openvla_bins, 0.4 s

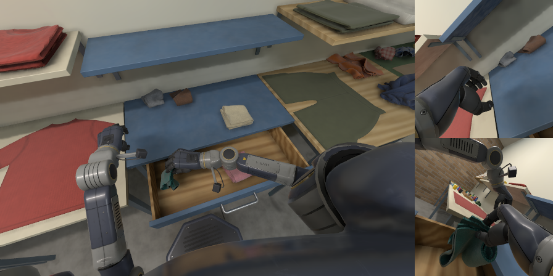R -144 126 601, -67 40 62, -74 -38 -56, 4, tips 21 35 125, 21 55 127, 8 53 126, -12 47 121, -27 49 109. L -317 5 597, -14 13 98, 26 96 -9, 41, tips 15 -19 125, 21 -74 125, 4 -75 125, -12 -75 122, -28 -77 110. Base. Head -18 56. Camera 1430, 0 -56 -83

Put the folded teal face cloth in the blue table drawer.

98 144 137 129 113 103 0 128 128 128 128 128 128 128 128 128 128 128 128 128 128 128 128 128 128 128 128 128 109 128 128 128 128 128 128 128 128 128 128 128 128 128 128 128 128 128 128 128 128
